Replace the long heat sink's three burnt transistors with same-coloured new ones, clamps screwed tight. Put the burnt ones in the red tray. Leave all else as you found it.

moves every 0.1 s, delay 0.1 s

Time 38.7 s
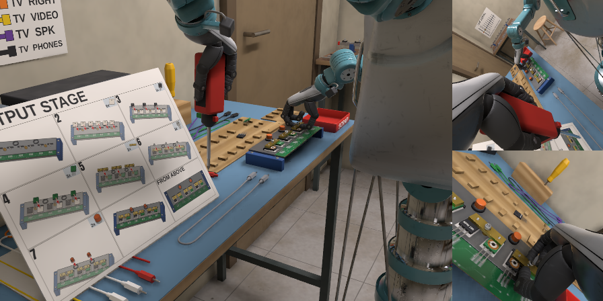C521 R549601554495600503415494553002t518533606i519558607m506544571e644562552 L493547453485599509449500414034t505485623i525438625m505433626e507488363

R500493500t500505498m500500497
R500493500i501494497m500500497
R500491500m500500497
R500488500
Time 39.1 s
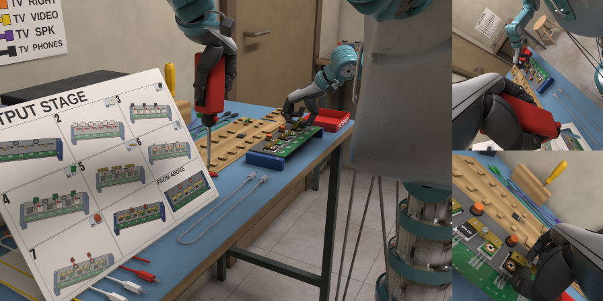C521 R549599554495600503415494553002t518534606i519558608m506544567e644562553 L493547453485599509449500414034t505485623i525438625m505433626e507488363

R500490500m500500497
R501495500
hold
Rm500501499
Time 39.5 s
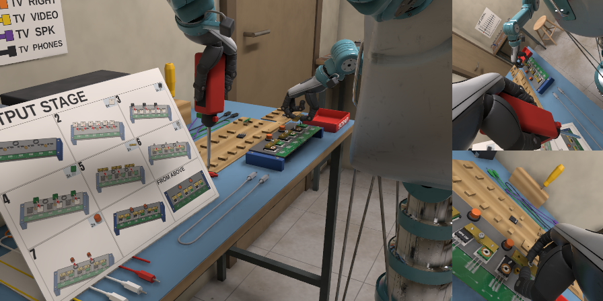C521 R549595554495600503415494552002t518534606i519558608m506544564e643561553 L493547453485599509449500414034t505485623i525438625m505433626e507488363

hold
hold
R488498499
R476496499
